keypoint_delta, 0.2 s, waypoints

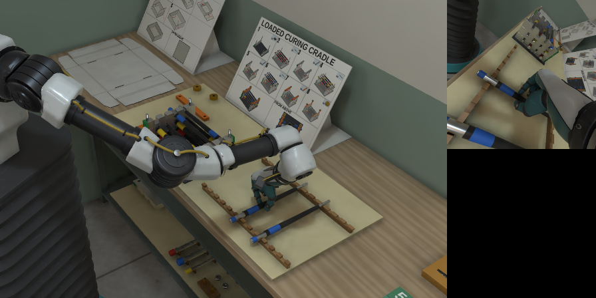R 101 1106 1261, 0 100 0, -58 0 81, 8, tips 15 31 124, 15 63 126, 6 44 74, -10 40 66, -22 39 59. Base. Camera 1138, 0 59 81, 100 0 0

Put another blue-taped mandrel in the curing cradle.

R499500499498500505504500497t500500500i500500500m500500499r500500500l500500500 B500500500
